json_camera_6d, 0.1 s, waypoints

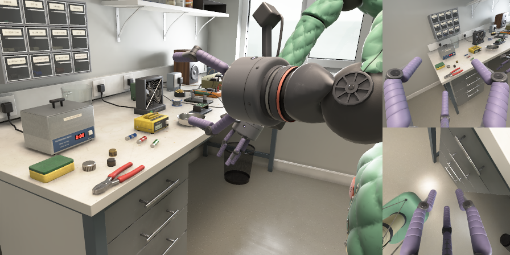R 114 98 938, -50 84 18, -75 -53 38, 46. L 10 -68 462, -63 -19 75, 75 -41 52, 102. Camera 559, 2 -95 -31
{"right": {"position": [0.114, 0.098, 0.938], "rotation": [-0.421, -0.054, -0.905, -0.754, -0.534, 0.383], "gripper": 0.046}, "left": {"position": [0.010, -0.068, 0.462], "rotation": [-0.213, -0.893, -0.397, 0.747, -0.411, 0.522], "gripper": 0.102}}

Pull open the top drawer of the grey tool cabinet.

{"right": {"position": [0.058, 0.157, 0.948], "rotation": [-0.414, 0.185, -0.891, -0.690, -0.702, 0.175], "gripper": 0.046}, "left": {"position": [0.010, -0.068, 0.463], "rotation": [-0.212, -0.893, -0.397, 0.748, -0.409, 0.522], "gripper": 0.102}}
